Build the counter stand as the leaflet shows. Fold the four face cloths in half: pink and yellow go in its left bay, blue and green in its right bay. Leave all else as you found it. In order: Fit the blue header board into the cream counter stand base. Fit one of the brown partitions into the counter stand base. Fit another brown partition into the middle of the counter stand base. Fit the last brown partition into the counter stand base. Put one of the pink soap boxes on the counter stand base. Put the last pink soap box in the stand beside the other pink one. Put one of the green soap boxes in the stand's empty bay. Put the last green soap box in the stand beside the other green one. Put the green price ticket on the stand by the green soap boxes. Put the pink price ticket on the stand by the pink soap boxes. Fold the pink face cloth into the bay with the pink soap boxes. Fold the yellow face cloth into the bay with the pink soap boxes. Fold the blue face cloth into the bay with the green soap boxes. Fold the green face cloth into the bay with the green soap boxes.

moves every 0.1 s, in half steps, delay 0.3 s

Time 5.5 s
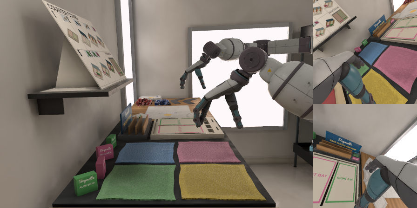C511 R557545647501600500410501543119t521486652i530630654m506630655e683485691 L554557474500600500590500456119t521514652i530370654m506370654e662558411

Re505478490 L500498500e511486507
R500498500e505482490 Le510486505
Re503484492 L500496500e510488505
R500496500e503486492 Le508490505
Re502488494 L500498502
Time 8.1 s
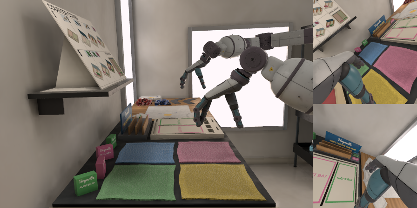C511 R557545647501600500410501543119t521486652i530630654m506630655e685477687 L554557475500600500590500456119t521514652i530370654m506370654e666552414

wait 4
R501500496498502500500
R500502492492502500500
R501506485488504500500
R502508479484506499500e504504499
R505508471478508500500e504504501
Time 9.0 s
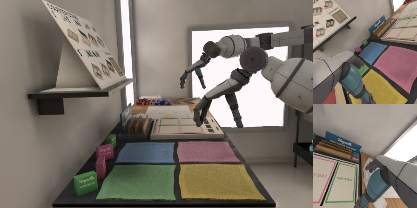C511 R557545646501600498410502544119t521486652i530630654m506630655e685478687 L554557475500600500590500456119t521514652i530370654m506370654e666552414

R504504467471510499500e507504503
R507510462467512498500e507514505
R504504458463514499500e507514505
R503500453459518498500e509514504
R504500448453520497500e509518504
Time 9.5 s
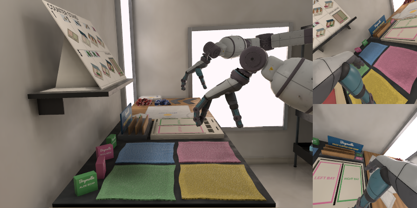C511 R558547639501598480413511549119t521486652i530630654m506630655e686480687 L554557475500600500590500456119t521514652i530370654m506370654e667552414

R504492446448522496500e511520504
R504488446446524494500e513522506
R502482447442528493500e513522506 L500500500
R502476447437530492500e516524507
R499466451433532489500e518524507
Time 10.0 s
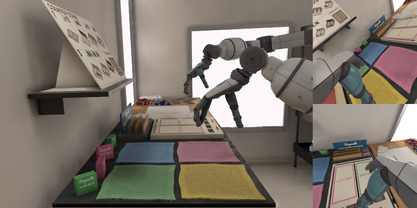C511 R559545625497583444423533554119t521486652i530630654m506630655e688484688 L554557475500600500590500456119t521514652i530370654m506370654e666552414

R496460456430534485500e515526505
R493454463428536483500e517528505
R490448469425538480500e518530507
R488442480422540476500e520530506
R484442493419540473500e522532506
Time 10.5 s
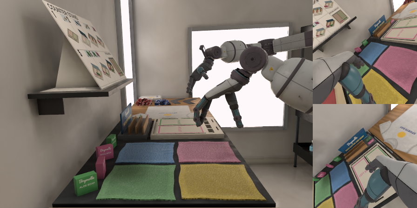C511 R558536611482543411443569545119t521486652i530630654m506630654e692490690 L554557475500600500590500456119t521514652i530370654m506370654e667552414

R483438505417540471500e523530506
R481440518415540470500e523530504
R479444530414538466500e523532506
R478446543412538464500e523532506
R476454556409538462500e525534505
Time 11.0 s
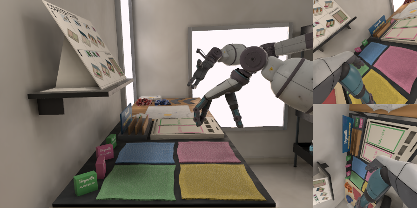C511 R553519608453487413472596501119t521486652i530630654m506630654e697497691 L554557475500600500590500456119t521514652i530370654m506370654e667552414

R476452568407540463500e527530505
R477454582407540463500e529526505
R480460596405542463500e530524507
R482466605406546465500e532520508
R489482610405546463500e532518508
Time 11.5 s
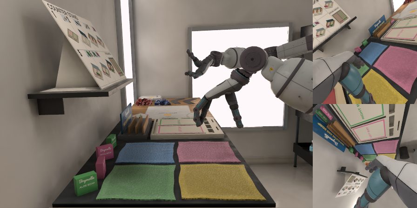C511 R546504623419457460491576436119t521486652i530630654m506630654e703503693 L554557475500600500590500456119t521514652i530370654m506370654e667552414

R497496613403546464500e532516508
R503514611403546462500e530516508
R506532603405546461500e523516506
R508538594409546462500e515514501
R508544582416546465500e504512497
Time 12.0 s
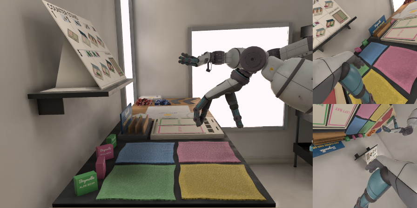C511 R542500653405482525473511404119t521486652i530630654m506630654e710506695 L554557475500600500590500456119t521514652i530370654m506370654e667552414

R507550570423546468500e497512494
R509552557427544469500e490512492
R515550546433542470500e486508492
R519550535437542471500e484506491
R521550524444540472500e482506489
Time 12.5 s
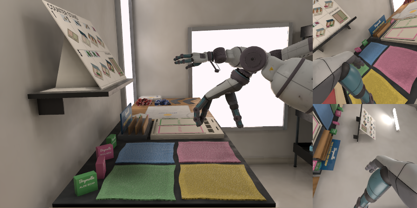C511 R544514676425542551434461435119t521486652i530630654m506630654e711508695 L554557475500600500590500456119t521514652i530370654m506370654e667552414

R519540517448540473500e478504490
R520540510452538475500e478504490
R521540504457536476500e477504488
R520528500463532479500e479500488
R524526495467530478500e480500490
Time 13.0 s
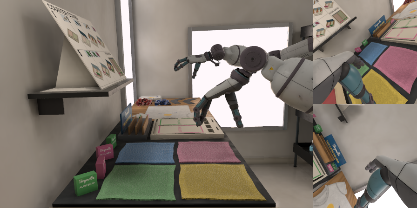C511 R551527683457581539410459485119t521486652i530630654m506630654e707510693 L554557475500600500590500456119t521514652i530370654m506370654e667552414

R523530494470528479500e480504492
R520522490472526481500
R520516490476524482500
R520514490479522484500
R519512490481518485500
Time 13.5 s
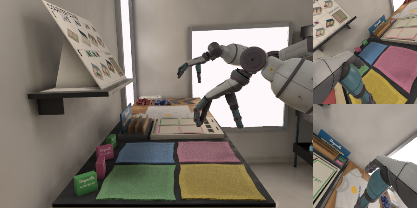C511 R557536681481596519405478521119t521486652i530630654m506630654e702510690 L554557475500600500590500456119t521514652i530370654m506370654e666552414

R517510491486516489500
R513508491488514490500
R511508492490510492500
R507504495493506493500
R506502497497504494500
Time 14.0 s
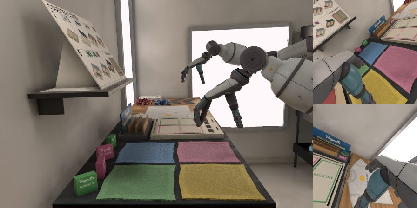C511 R563540678496600504408494539119t521486652i530630654m506630654e700511688 L554557475500600500590500456119t521514652i530370654m506370654e666552414

hold
hold
R500500500500500500500
B504500505
B515499517
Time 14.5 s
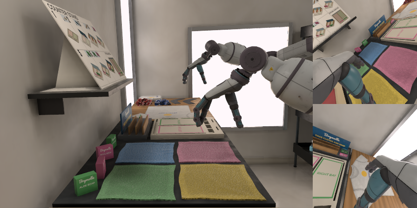C511 R564540677500600500410500543119t521486652i530630654m506630654e699511688 L554557475500600500590500456119t521514652i530370654m506370654e666552414

B530498535
B544497551
B555497564
B561498571
B563498573
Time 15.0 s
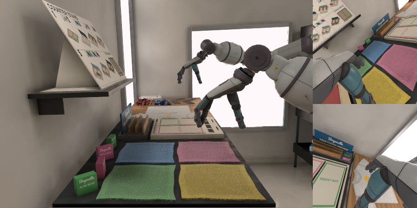C511 R546539666499600500407499536119t521486652i530630654m506630654e678511689 L552556464500600500593501464119t521514652i530370654m506370654e668552413

B559498569
B552498561
B540499548
B527499532
R508494501 B512499514
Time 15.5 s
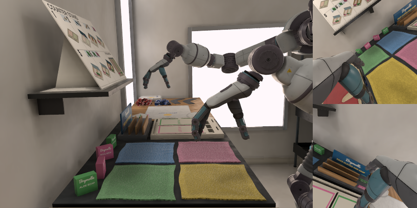C511 R491541629501600500401501512119t521486652i530630654m506630654e615511682 L546557434500600500599500487119t521514652i530370654m506370654e673552413

hold
hold
hold
R498502500
hold
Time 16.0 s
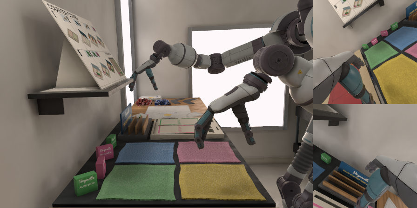C511 R481540618500600500400500507119t521486652i530630654m506630654e601511679 L547557427500600500600500493119t521514652i530370654m506370654e674552412

hold
hold
hold
hold
hold
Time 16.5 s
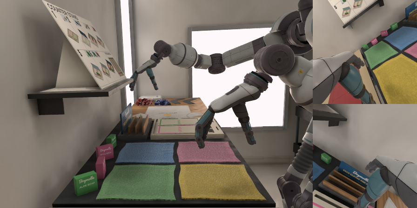C511 R481540618500600500400500507119t521486652i530630654m506630654e601511679 L547557427500600500600500493119t521514652i530370654m506370654e674552412

E491502
E468505
E439508
E417511
E416511
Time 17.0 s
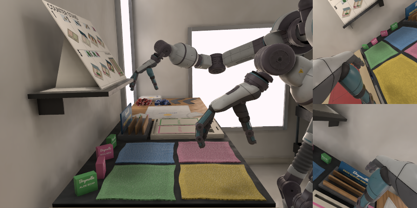C511 R481541618500600500400500507119t521486652i530630654m506630654e601511679 L547557427500600500600500493119t521514652i530370654m506370654e674552413

E438508
hold
hold
hold
hold
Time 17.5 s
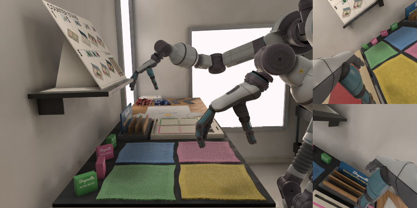C511 R481540618500600500400500507119t521486652i530630654m506630654e601511679 L547557427500600500600500493119t521514652i530370654m506370654e674552413

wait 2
R494504501t500501500i500499500m500499500
R488506502t500504501i500496501m500495500
R482512504t500507501i500493501m500492500
R478514505t500509501i500491501m500490500
R474518503t500510500i500490500m500490500
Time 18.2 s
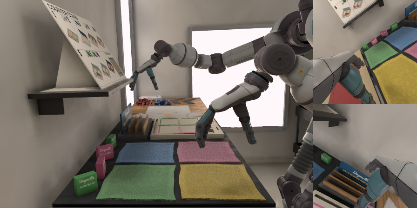C511 R480541618500600500400500507119t521487652i530628654m506630654e601511678 L547557427500600500600500493119t521514652i530370654m506370654e674552413

R473518506t500510500i500490500m500490500
R475518505t500511500i500490500m500490500
R475516505t500511500i500490500m500489500
R475516505t500511500i500490500m500489500
R475516505t500511500i500490500m500489500
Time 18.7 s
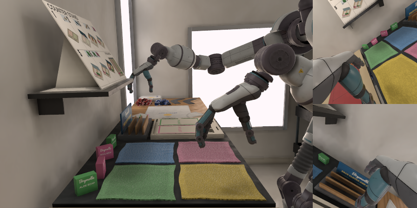C511 R475545620501600500400500507091t522502653i530613655m506614654e598512674 L547557427500600500600500493119t521514652i530370654m506370654e674552412

R475518505t500510500i500490500m500489500
R475518505t500509500i500489500m500489500
R477518505t500509500i500489500m500490500
R477518505t500509500i500494500m500495500
R475516505t500502500i500496500m500496500
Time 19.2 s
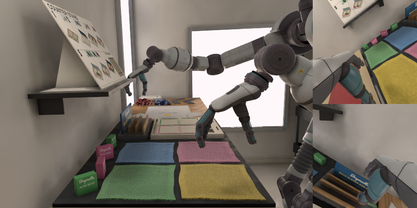C511 R467550621500600500400500507053t522520653i530594655m506594654e596512670 L547557427500600500600500493119t521514652i530370654m506370654e674552412

R475518505t500503500
R474518503t500501500i500497500
R475518505t500506499i500496499m500498499
R475516505t499500500i500500499m499500500
R475516505t499500500i500502500m500501500
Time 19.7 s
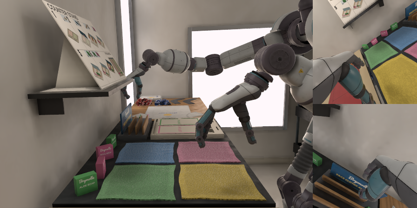C511 R462553622500600500400500507039t522527653i530587655m506587654e592512665 L547557427500600500600500493119t521514652i530370654m506370654e674552412

R475518505t500499500
R475518505e488492482
R480514504
R485508505
hold
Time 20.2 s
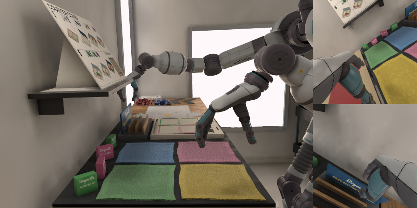C511 R455558624500600500400500507037t521529653i530587655m506587654e589511659 L547557427500600500600500493119t521514652i530370654m506370654e674552412

hold
hold
hold
R500508500
R500514500
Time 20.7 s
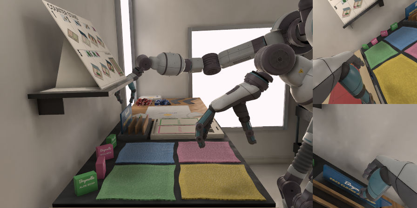C511 R453559624500600500400500507037t521529653i530587655m506587654e588511658 L547557427500600500600500493119t521514652i530370654m506370654e674552412

R498524500
R498526500
R498530498
R498530498
R498532500
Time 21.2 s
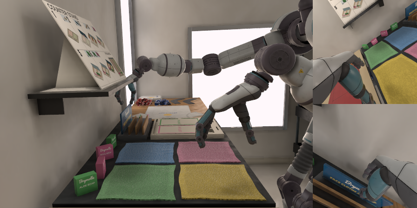C511 R452563624500600500400500507037t521529653i530587655m506587654e588512657 L547557427500600500600500493119t521514652i530370654m506370654e674552413

R500532502
R500526500
R500518500
R498508500
R500504500
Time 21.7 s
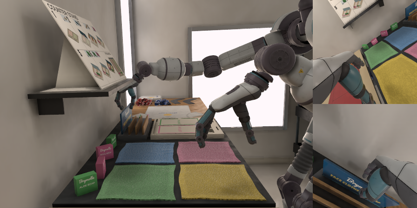C511 R452571624500600500400500507037t521529653i530587655m506587654e588515655 L547557427500600500600500493119t521514652i530370654m506370654e674552412

hold
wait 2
Rt500503500i500496500m500497500
Rt500504500i500495500m500495500
Rt500504500i500495500
Rt500503500i500495500m500495500
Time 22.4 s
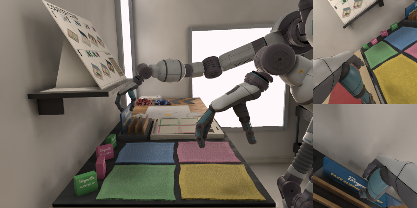C511 R452572624500600500400500507037t521529653i530587655m506587654e589516655 L547557427500600500600500493119t521514652i530370654m506370654e674552413

Rt500503500i500495500m500495500
Rt500503500i500494500m500495500
Rt500503500i500494500m500495500
Rt500503500i500494500m500495500
Rt500504500i500494500m500495500
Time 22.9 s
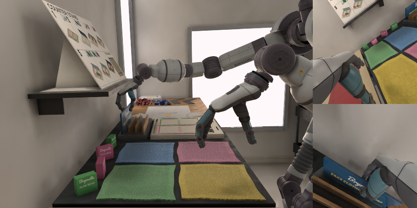C511 R452572624500600500400500507023t522535653i530578655m506579654e589516655 L547557427500600500600500493119t521514652i530370654m506370654e674552413

Rt500504500i500494500m500495500
Rt500504500i500494500m500495500
Rt500504500i500494499m500495500
Rt499499500i500498499m500495500
Rt500501500i500497499m499500500
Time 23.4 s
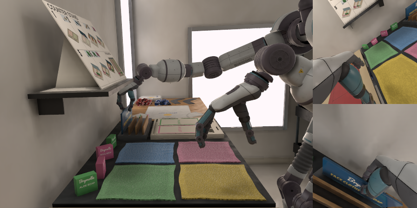C511 R452572624500600500400500507008t522540653i530568655m506570654e589516655 L547557427500600500600500493119t521514652i530370654m506370654e674552413

Rt501512496i500491497m500498498
Rt502524492i499485494m500495497
Rt503530489i499480492m501492496
Ri499480491
Rm501492496
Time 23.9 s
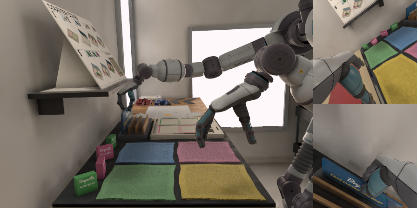C511 R452572624500600500400500507004t522542653i530566655m506567654e589516655 L547557427500600500600500493119t521514652i530370654m506370654e674552413

hold
Ri501480491
hold
hold
R500496500
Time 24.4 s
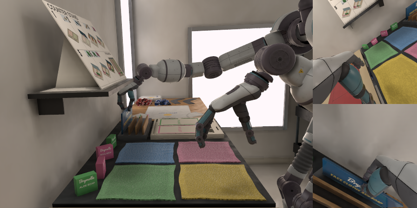C511 R452572624500600500400500507003t521543653i528566655m506567653e589516655 L547557427500600500600500493119t521514652i530370654m506370654e674552413

R500490498
R500482498
R500474500
R500472502
R500468500
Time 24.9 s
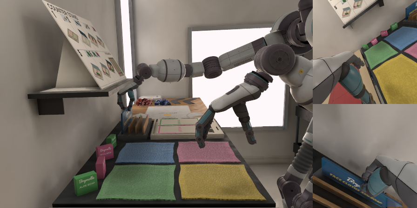C511 R452571624500600500400500507003t523542653i533565655m506566653e588515655 L547557427500600500600500493119t521514652i530370654m506370654e674552412

R500460500
R500454500500498498500
R502448500e496474511
R502442500t503529489e497472513
R506438501500500500500e499474516
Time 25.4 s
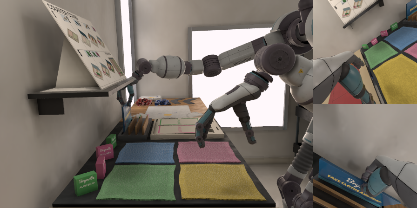C511 R452562624500600500400500507003t522542653i533565655m506567654e588512656 L547557427500600500600500493119t521514652i530370654m506370654e674552412

R516440499e504482520
R538456496e520496539
R560474495e534510554
R577492496e545520560
R581492497e547520560
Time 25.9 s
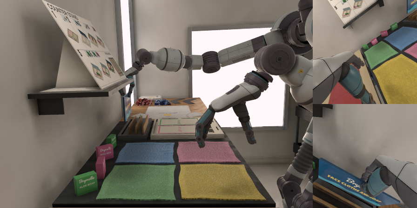C511 R455548624500600500400500506003t522542653i533565655m506567654e589507662 L547557427500600500600500493119t521514652i530370654m506370654e674552412

R583498495e549518557
R583504495t504529489i496480491e548518553
R582502493e547514549
R581498495e547510547
R579508496e546512542
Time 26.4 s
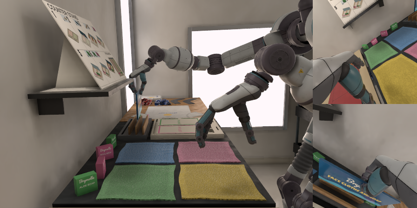C511 R475548623499600500400499506003t522543653i531565655m506567654e601513677 L547557427500600500600500493119t521514652i530370654m506370654e674552413

R571514495e542512536
R548528496e532514524
R526542499
R510550498
R502546500
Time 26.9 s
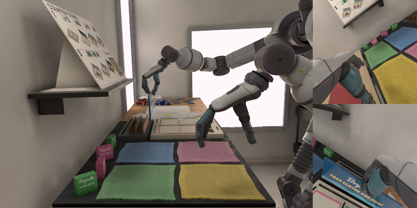C511 R493550622499600500400499506003t521543653i528566655m506567654e612516687 L547557427500600500600500493119t521514652i530370654m506370654e674552413

R500538500
R500526500
R502512500
hold
hold
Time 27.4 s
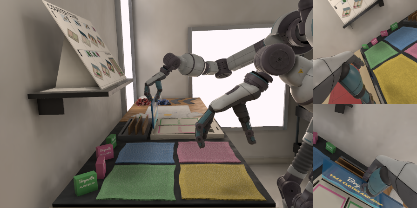C511 R494561622501600500400501506003t521543653i528566655m506567654e614520687 L547557427500600500600500493119t521514652i530370654m506370654e674552412

hold
R500502500500500502500
R502506500
R502510500500498502500
R502510500498498502500
R504512499499498504500
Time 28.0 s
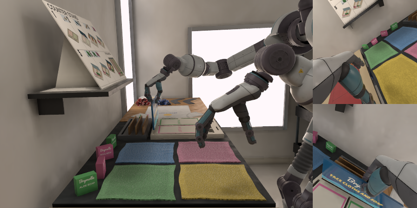C511 R494562622500600500400500506003t521543653i528566655m506567654e615521687 L547557427500600500600500493119t521514652i530370654m506370654e674552413

R504512499
R504510499
R500506500500500502500
R500504500t506528489m500493497
hold
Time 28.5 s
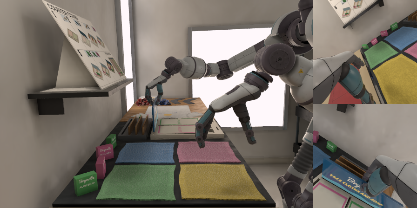C511 R495565621497600500400497505003t521543653i528566655m506567654e616523687 L547557427500600500600500493119t521514652i530370654m506370654e674552413

hold
hold
hold
R498500500
R498502498
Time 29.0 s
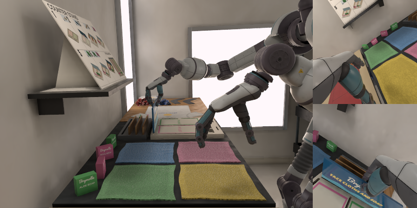C511 R495566621497600500400497505003t522543653i528566655m506567654e617523687 L547557427500600500600500493119t521514652i530370654m506370654e674552413

R498504498
R498506500
R498508500
R500508500
R502508500
R502506500
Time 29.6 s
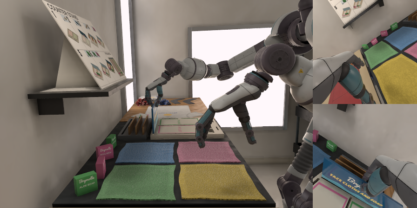C511 R494567621497600500400497505003t522543653i528566655m506567654e617524687 L547557427500600500600500493119t521514652i530370654m506370654e674552412

R500506498
hold
hold
hold
R501500496
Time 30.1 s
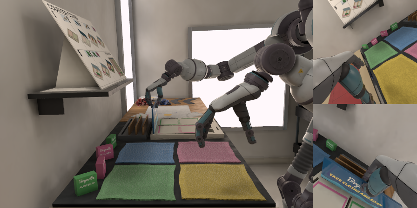C511 R494568622497600500400497505003t521543653i528566655m506567654e617524687 L547557427500600500600500493119t521514652i530370654m506370654e674552413

R502500498
R500498500
R500498502
R500498500
R502500500502500500500
R502502498
R501502496504500501500
R499504496
R499504496e496496499
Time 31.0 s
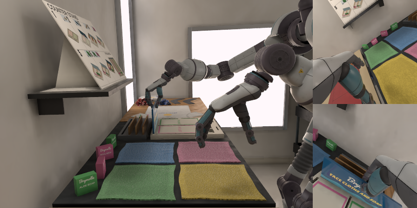C511 R494568622497600500400497505003t521543653i528566655m506567654e617524687 L547557427500600500600500493119t521514652i530370654m506370654e674552412

R501504496502500500500
R501504494
hold
hold
hold
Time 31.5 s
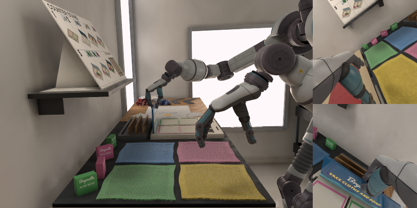C511 R495569622496600502400496505003t521543653i528566655m506567654e617524687 L547557427500600500600500493119t521514652i530370654m506370654e674552413

R499500494
hold
R499498496
R502496498
R502496500
R500494502
hold
R498494502
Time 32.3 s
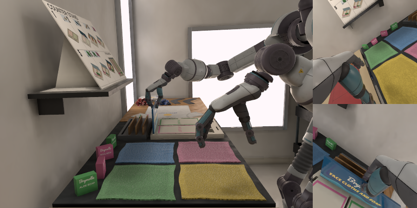C511 R495569622496600502400496505003t521543653i528566655m506567654e617523687 L547557427500600500600500493119t521514652i530370654m506370654e674552412

hold
R500496502
hold
hold
hold
